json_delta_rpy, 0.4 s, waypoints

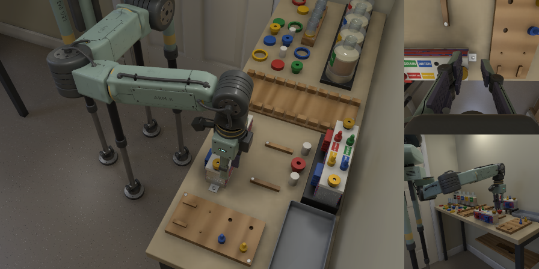R 704 -138 121, -1 1 -100, 44 -90 -1, 30. Base. Camera 1058 -512 889, -48 40 -78, 65 76 -1

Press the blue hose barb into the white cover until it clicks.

{"arm": {"position": {"x": 95.4, "y": -101.7, "z": -48.6}, "rotation": {"roll": -0.4, "pitch": -0.5, "yaw": 0.0}}}
